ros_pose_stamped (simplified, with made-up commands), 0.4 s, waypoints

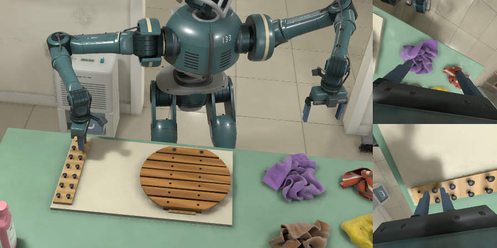R 293 -478 841, 0 0 -100, 97 -25 0, 27. L 438 338 1018, 0 0 -100, 0 100 0, 110. Base. Camera 1766 -457 2218, -73 18 -66, 18 98 6
right_pose: {position: {x: 0.2926, y: -0.4783, z: 0.8409}, orientation: {x: -0.790, y: -0.613, z: 0.001, w: 0.002}}
right_gripper: {position: 0.0268}
left_pose: {position: {x: 0.4375, y: 0.3383, z: 1.0181}, orientation: {x: 0.000, y: 1.000, z: 0.000, w: 0.000}}
left_gripper: {position: 0.1100}
base: {forward: 0.0000, left: 0.0000, turn_left: 0.000}

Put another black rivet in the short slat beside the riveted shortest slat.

right_pose: {position: {x: 0.2934, y: -0.4776, z: 0.8302}, orientation: {x: -0.790, y: -0.613, z: 0.000, w: 0.001}}
base: {forward: 0.0000, left: -0.0001, turn_left: 0.000}
